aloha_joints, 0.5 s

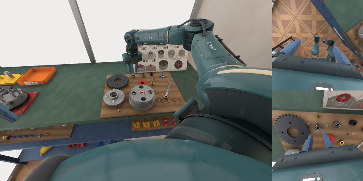R joints 99 49 -113 71 -79 77 -144, 546 -375 83, -1 0 -100, -28 -96 0, 33. L joints 106 48 -82 116 -71 103 -109, 378 177 261, 0 0 -100, 0 -100 0, 110. Torso joints 406. Base. Head -38 47. Camera 93 -49 484, 54 -42 -73, -61 -79 0
[1.846, 0.833, -1.423, 2.018, -1.245, 1.801, -1.904, 1.00, 1.728, 0.863, -1.973, 1.239, -1.375, 1.345, -2.521, 0.30, 0.406, 0.000, 0.000, 0.000, -0.662, 0.814]

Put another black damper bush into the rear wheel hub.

[1.846, 0.833, -1.423, 2.016, -1.245, 1.801, -1.904, 1.00, 1.682, 0.821, -1.969, 1.140, -1.367, 1.319, -2.576, 0.30, 0.406, 0.000, 0.000, 0.000, -0.659, 0.813]
